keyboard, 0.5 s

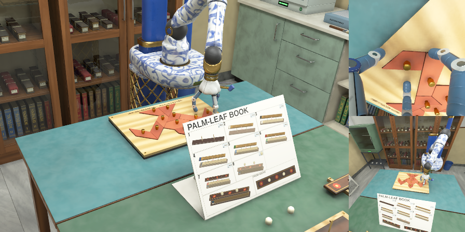R 183 808 1475, 0 100 -2, -62 -2 -79, 88, tips 0 -52 147, 45 26 147, -45 26 147. Base. Camera 849, 2 50 87, 100 -4 0

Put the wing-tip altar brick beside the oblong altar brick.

> r35
